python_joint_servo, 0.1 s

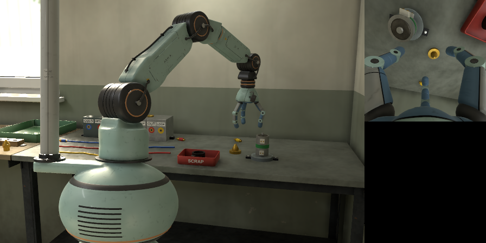R joints 36 41 70 5 63 -113, 488 -359 138, 0 0 -100, 27 96 0, 94, tips 0 -55 147, 48 27 147, -47 28 147. Torso joints 285. Base. Camera -1098 -354 422, 97 16 -17, 17 -99 0
arm.servo_j([0.629, 0.709, 1.227, 0.086, 1.100, -1.965])
arm.gripper.move(0.094)
arm.move_thumb(0.000, -0.055, 0.147)
arm.move_index(0.048, 0.027, 0.147)
arm.move_middle(-0.047, 0.028, 0.147)
torso.move(0.285)
base.move(0.000, 0.000, 0.000)

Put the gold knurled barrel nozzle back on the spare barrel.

arm.servo_j([0.572, 0.729, 1.235, 0.081, 1.069, -2.065])
arm.gripper.move(0.095)
arm.move_thumb(0.000, -0.056, 0.147)
arm.move_index(0.048, 0.028, 0.147)
arm.move_middle(-0.048, 0.028, 0.146)
